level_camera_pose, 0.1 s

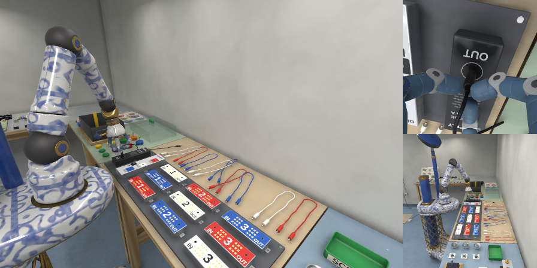R -408 464 898, 13 99 -3, -36 8 93, 13, tips 0 -17 132, 8 5 127, -15 8 132. Base. Camera 538, 1 37 93, 100 -1 0
R398616475513599497464508593013t500500500i500500500m500500500 B500500500

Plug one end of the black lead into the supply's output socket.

R398615475499600499464500593009t500504501i501501506m503499501
